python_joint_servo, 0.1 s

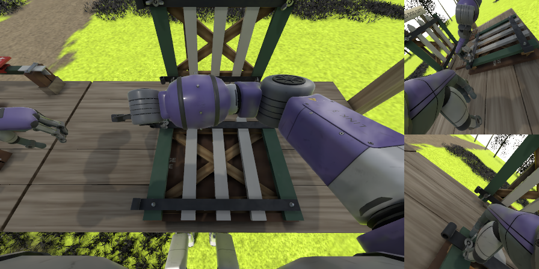R joints 91 1 -92 99 32 -93 95, 436 141 912, 0 1 -100, 100 4 0, 16, tips 13 25 125, 15 68 126, 7 43 74, -10 40 66. L joints 91 108 -83 108 129 -60 -74, 312 430 991, 0 0 -100, -50 87 0, 36, tips 15 -21 124, 24 -72 126, 6 -72 125, -10 -40 66. Torso joints 462. Base. Head 0 60. Camera 138 0 1332, 50 0 -87, 0 -100 0
right.servo_j([1.592, 0.018, -1.613, 1.721, 0.559, -1.628, 1.655])
right.gripper.move(0.016)
right.move_thumb(0.013, 0.025, 0.125)
right.move_index(0.015, 0.068, 0.126)
right.move_middle(0.007, 0.043, 0.074)
right.move_ring(-0.010, 0.040, 0.066)
left.servo_j([1.585, 1.880, -1.443, 1.878, 2.250, -1.055, -1.297])
left.gripper.move(0.036)
left.move_thumb(0.015, -0.021, 0.124)
left.move_index(0.024, -0.072, 0.126)
left.move_middle(0.006, -0.072, 0.125)
left.move_ring(-0.010, -0.040, 0.066)
torso.move(0.462)
base.move(0.000, 0.000, 0.000)
head.move(0.002, 1.052)

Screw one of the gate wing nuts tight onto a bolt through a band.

right.servo_j([1.593, 0.022, -1.613, 1.723, 0.561, -1.625, 1.652])
right.gripper.move(0.001)
right.move_thumb(0.030, 0.032, 0.123)
right.move_index(0.012, 0.067, 0.125)
left.move_ring(-0.010, -0.041, 0.066)
head.move(0.002, 1.049)
